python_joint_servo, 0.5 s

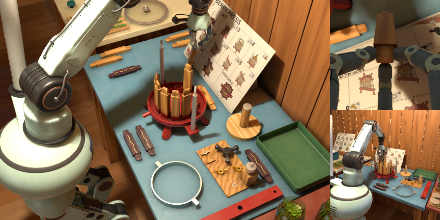R joints -15 39 70 -2 63 -22, 577 156 188, 0 1 -100, 79 61 1, 16, tips 0 -20 146, 16 10 146, -9 5 142. Torso joints 253. Base. Camera -53 -915 1136, 28 62 -73, 91 -42 -1
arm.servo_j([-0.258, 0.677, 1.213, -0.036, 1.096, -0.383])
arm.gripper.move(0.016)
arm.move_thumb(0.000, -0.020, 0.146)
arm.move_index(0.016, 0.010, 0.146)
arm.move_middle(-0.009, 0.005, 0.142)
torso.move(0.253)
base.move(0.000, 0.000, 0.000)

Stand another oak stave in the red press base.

arm.servo_j([-0.066, 0.610, 1.241, -0.008, 1.128, -0.321])
arm.gripper.move(0.002)
arm.move_thumb(0.000, -0.012, 0.143)
arm.move_index(0.011, 0.001, 0.142)
